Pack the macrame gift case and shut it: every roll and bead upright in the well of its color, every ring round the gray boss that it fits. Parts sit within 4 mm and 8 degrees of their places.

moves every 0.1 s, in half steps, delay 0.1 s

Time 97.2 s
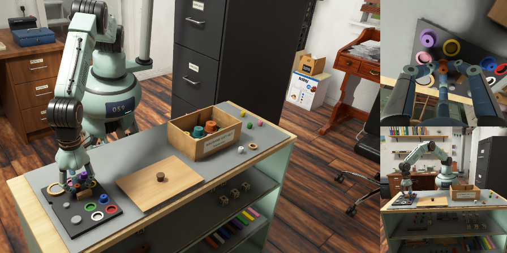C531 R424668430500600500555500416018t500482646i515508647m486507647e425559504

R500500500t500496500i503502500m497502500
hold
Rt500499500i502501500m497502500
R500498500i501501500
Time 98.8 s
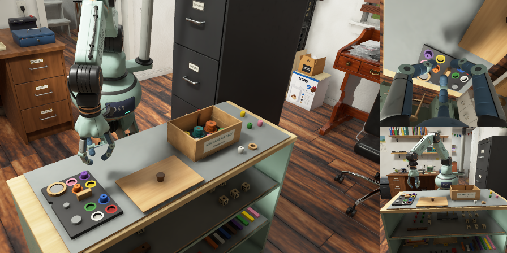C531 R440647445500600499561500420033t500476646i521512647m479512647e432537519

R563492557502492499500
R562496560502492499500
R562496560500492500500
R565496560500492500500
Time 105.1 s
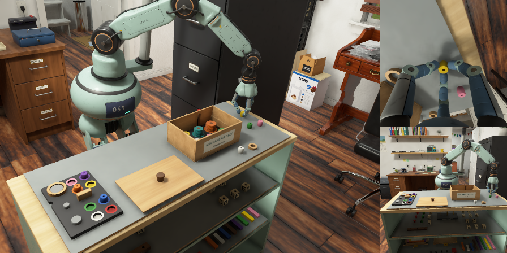C531 R570669567500600500595500468019t500482647i515509648m485508648e499555572

Rt500505497i492495495m508495495
Rt500509495i488493492m512493492
Ri488493493m513493493
Ri488494494
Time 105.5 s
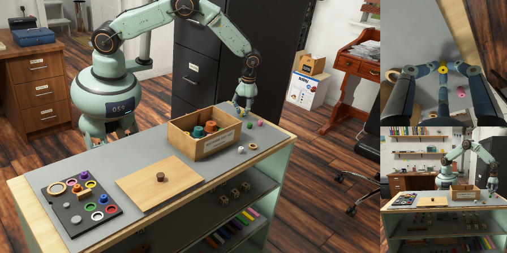C531 R570669567500600500595500468017t500482646i514508646m486507646e499555572

Rt500509496m512494494
hold
R500498500
R500486500
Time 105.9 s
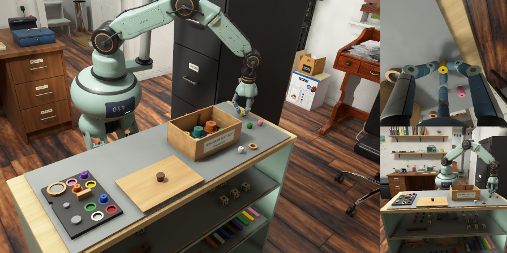C531 R570669567500600500595500468017t500482646i514508646m486507646e499555572

R497470499500498500500
R490448492
R482432483498496501500
R464426466498494501500
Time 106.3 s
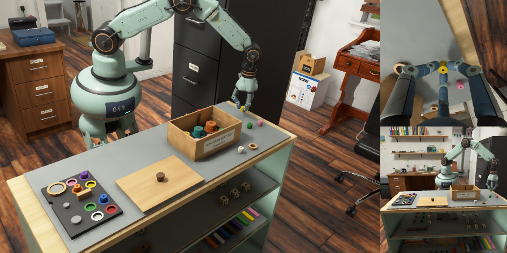C531 R569660565501600500595499469017t500482646i514508646m486507646e497551572

R447428451501494502500
R435438440501494502500
R429454434500494500500
R424466427500494500500
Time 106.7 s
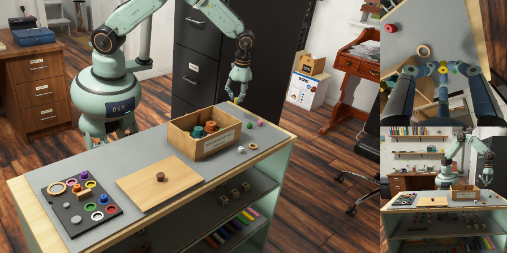C531 R555645553501600500597499474017t500482646i514508646m486507646e483535566

R422474427499494503500
R422480427499494503500
R422486427498494501500
R421490425498494501500
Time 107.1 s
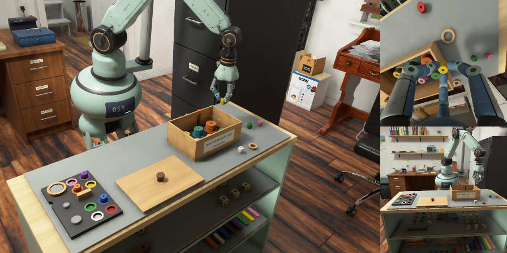C531 R538640537501600500598499478017t500482646i514508646m486507646e471526561

R419492424499492503500
R421496425501492502500
R421500425500494500500
R421502425498494501500
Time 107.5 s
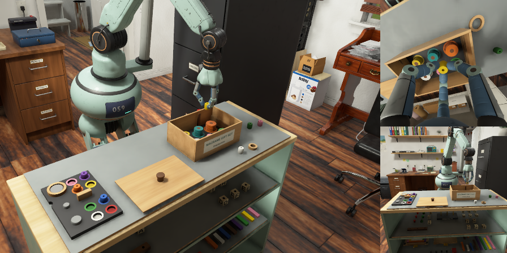C531 R520639520501600501599499484017t500482646i514508646m486507646e461522555

R422502427498492501500
R422504427498492501500
R421504425498492501500
R418506425499492503500
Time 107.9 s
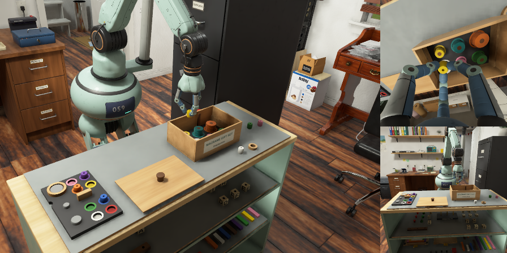C531 R503640504501600500599499490017t500482646i514508646m486507646e454521550

R419504424498492501500
R421504425498494501500
R421506425498494501500
R421506425498492501500t500510496i489494495m511493494
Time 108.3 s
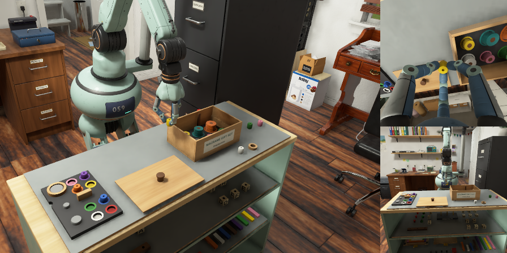C531 R486641488501600500600499495017t500482646i514508646m486507646e449522543

R421504425498492501500
R419504424499494503500
R419504424499494503500
R421504425498494501500
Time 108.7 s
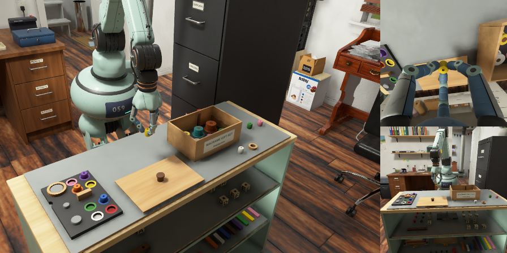C531 R468642471500600501600500500017t500483646i514508646m486507646e443526535

R419506426498494501500
R420508428498494501500
R421508425498492501500
R421514425498494501500
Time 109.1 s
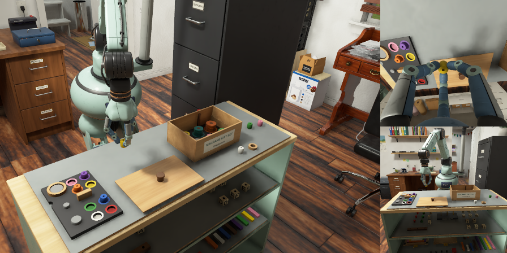C531 R451643455500600500600500506017t500483646i514508646m486507646e437532526

R423522429498494501500
R430534433498494501500
R438546440500496500500
R457556459500496500500
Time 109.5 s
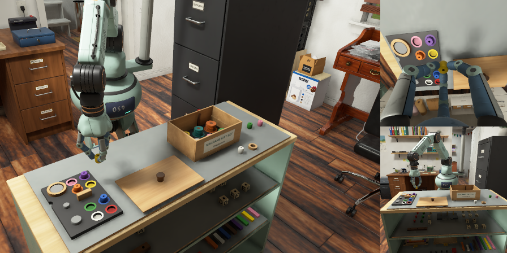C531 R435651440500600501600500510017t500483646i514508646m486507646e430543514

R476556477
R492544491i489493494
R499530498
R500514500
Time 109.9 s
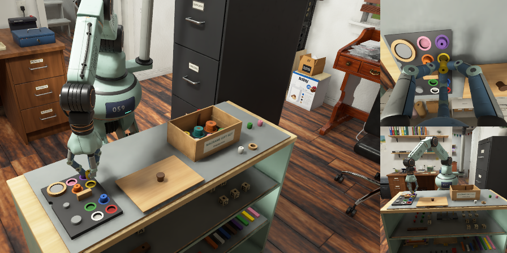C531 R432660437500600501599500511017t500483646i514508646m486507646e429549510

hold
hold
R501500502
hold
hold
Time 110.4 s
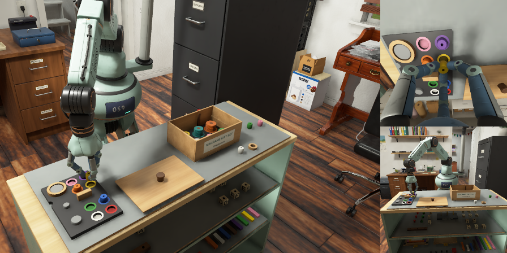C531 R432661438500600500599500511017t500483646i514508646m486507646e429549510

hold
R500508500
R500516500
R503522501
R503524501
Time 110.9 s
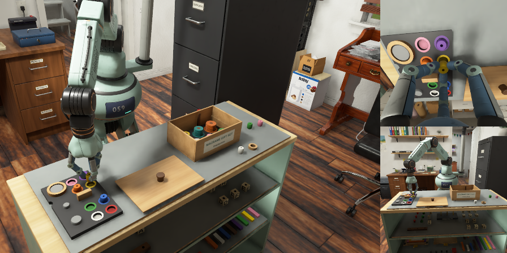C531 R432663438500600500599500511017t500483646i514508646m486507646e429551509

R500522500
R500516500t500507497i492495496m508495496
R500512500t500502499i497498499m503498499
Rt500499500i501501500m499501500
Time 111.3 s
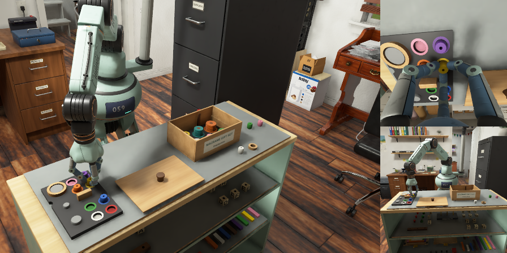C531 R432667438500600500599500511017t500483646i514508646m486507646e429553508

R500502500t500497500i503502500m497502500
Rt500496500i504502500m497502500
hold
Rt500499500i503501500m497502500
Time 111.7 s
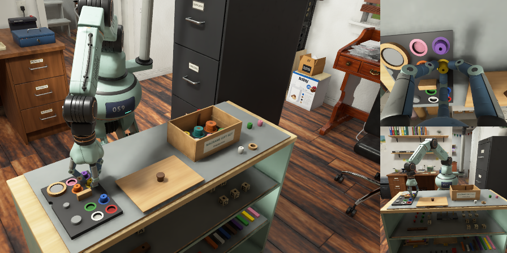C531 R432668438500600500599500511024t500479646i518510647m483509647e429553508

R500498500i501501500
R500486500i501501500
R500472500t500499500
R502452503
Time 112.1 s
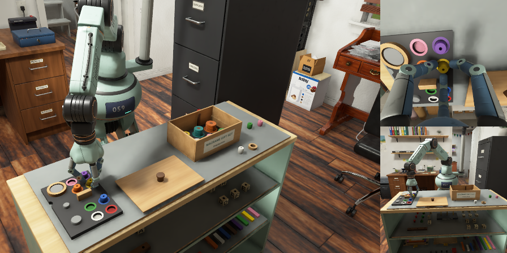C531 R432666438500600500599500511028t500478646i519511647m481511647e429551508

R509436506t500497500i502501500m498501500
R527434520498500501500t500498500
R547442536
R568452549
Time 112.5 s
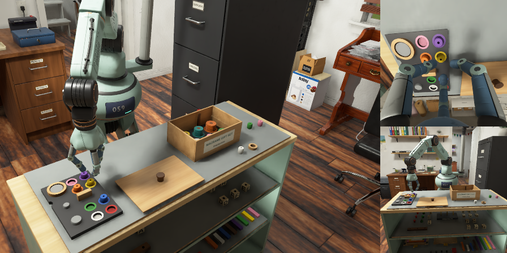C531 R436653441500600499599500511032t500476646i521512647m479512647e432541516

R580466558500500500500
R586478563
R589486564499500498500
R590492566
